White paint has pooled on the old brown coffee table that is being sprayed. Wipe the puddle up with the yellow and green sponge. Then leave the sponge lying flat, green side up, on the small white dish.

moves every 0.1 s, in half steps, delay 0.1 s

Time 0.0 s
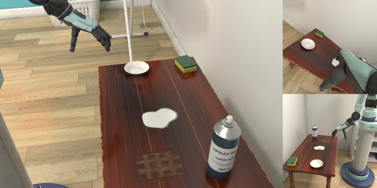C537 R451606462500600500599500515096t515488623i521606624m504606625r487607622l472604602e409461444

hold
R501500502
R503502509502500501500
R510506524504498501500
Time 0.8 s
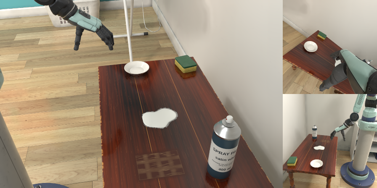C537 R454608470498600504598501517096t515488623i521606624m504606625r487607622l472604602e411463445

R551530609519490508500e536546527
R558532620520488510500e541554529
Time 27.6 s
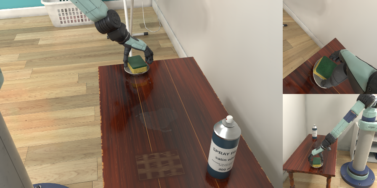C537 R489648509500600500592500539085t515497624i521596626m504596626r488597621l472597606e412521472

R500406500
R500384500
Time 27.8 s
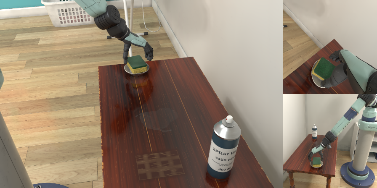C537 R489642509500600500592500539085t515497624i521596626m504596626r488597621l472597606e411517471

R500376500
R500376500
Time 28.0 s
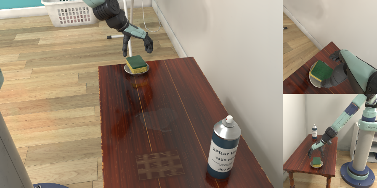C537 R489633509500600501592500539085t515497624i521596626m504596626r488597621l472597606e411509470

R500384500
R500406500
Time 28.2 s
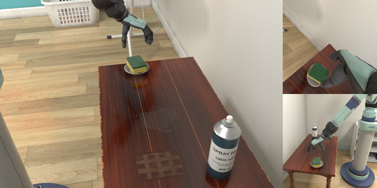C537 R489623509500600501592500539085t515497624i521596626m504596626r488597621l472597606e410500468

R501430498
R500460500
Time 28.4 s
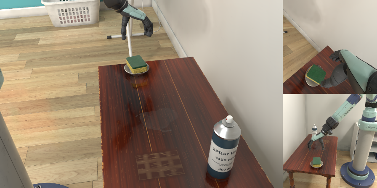C537 R489615509500600501592500539085t515497624i521596626m504596626r488597621l472597606e410492465

R500480500
hold
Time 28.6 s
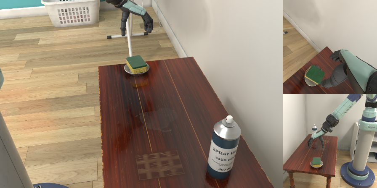C537 R489612509500600500592500539085t515497624i521596626m504596626r488597621l472597606e410489464

hold
hold
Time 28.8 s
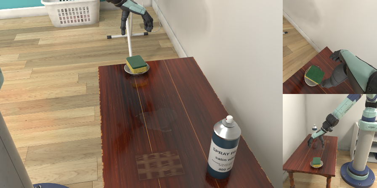C537 R489611509500600500592500539085t515497624i521596626m504596626r488597621l472597606e410488463

hold
hold
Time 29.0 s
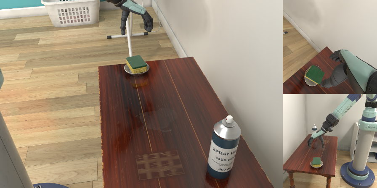C537 R489611509500600500592500539085t515497624i521596626m504596626r488597621l472597606e410488463

hold
hold
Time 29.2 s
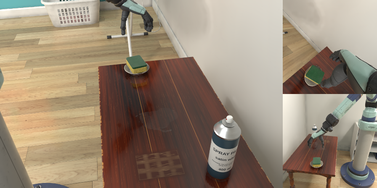C537 R489611509500600500592500539085t515497624i521596626m504596626r488597621l472597606e410488463

hold
hold
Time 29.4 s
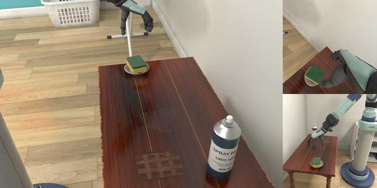C537 R489611509500600500592500539085t515497624i521596626m504596626r488597621l472597606e410488463

hold
hold
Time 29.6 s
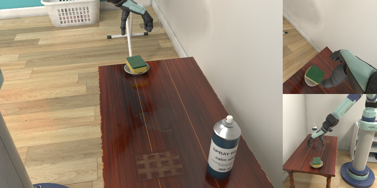C537 R489611509500600500592500539085t515497624i521596626m504596626r488597621l472597606e410488463

hold
hold
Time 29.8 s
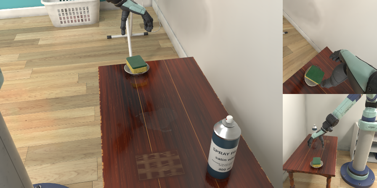C537 R489611509500600500592500539085t515497624i521596626m504596626r488597621l472597606e410488463

hold
hold
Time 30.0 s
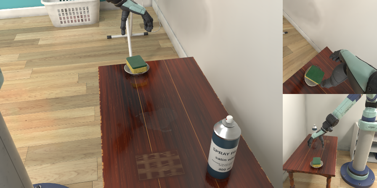C537 R489611509500600500592500539085t515497624i521596626m504596626r488597621l472597606e410488463

done
